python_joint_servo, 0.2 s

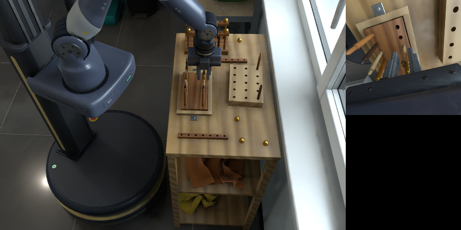R joints -31 42 98 0 40 97, 415 214 70, 0 0 -100, 91 41 0, 22. Torso joints 467. Base. Camera 749 -577 992, -31 51 -80, 88 47 -4
arm.servo_j([-0.544, 0.736, 1.711, -0.005, 0.693, 1.691])
arm.gripper.move(0.022)
torso.move(0.467)
base.move(0.000, 0.000, 0.000)

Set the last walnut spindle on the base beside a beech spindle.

arm.servo_j([-0.544, 0.698, 1.709, -0.005, 0.734, 1.691])
